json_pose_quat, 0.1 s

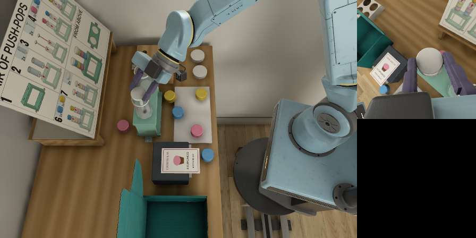R 583 138 236, 34 74 -57, 91 -42 -1, 39. Base. Camera 393 413 813, 14 -37 -92, -96 -30 -2
{"arm": {"position": [0.583, 0.138, 0.236], "rotation": [0.251, -0.750, -0.475, -0.387], "gripper": 0.039}, "base": [0.000, 0.000, 0.000]}

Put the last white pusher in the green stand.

{"arm": {"position": [0.583, 0.138, 0.222], "rotation": [0.255, -0.751, -0.472, -0.385], "gripper": 0.033}}
